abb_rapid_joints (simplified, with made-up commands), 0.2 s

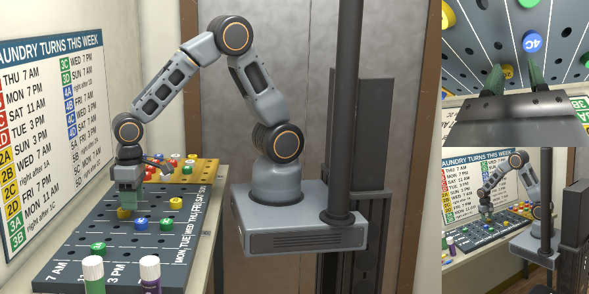R joints -14 19 115 0 45 24, 453 97 80, 1 1 -100, 19 98 1, 45. Torso joints 540. Base. Camera 328 1158 540, -9 -95 -29, -99 10 -2
MoveAbsJ [-13.7,19.4,115.1,0.5,45.0,24.3], v10, fine, tool0;
g_MoveTo 45.0;
Set_torso [540.1];
Set_base [0.0,0.0,0.0];

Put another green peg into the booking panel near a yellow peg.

MoveAbsJ [-7.2,15.1,121.5,0.1,43.1,18.1], v300, fine, tool0;
